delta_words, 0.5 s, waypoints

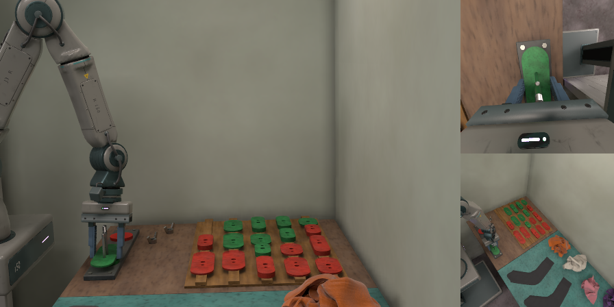R -305 443 1350, -5 98 -16, -100 -5 1, 51. Base. Camera 478, -1 16 99, 100 3 0

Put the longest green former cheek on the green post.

R right 0 tipaway 0 open 10 B500500500
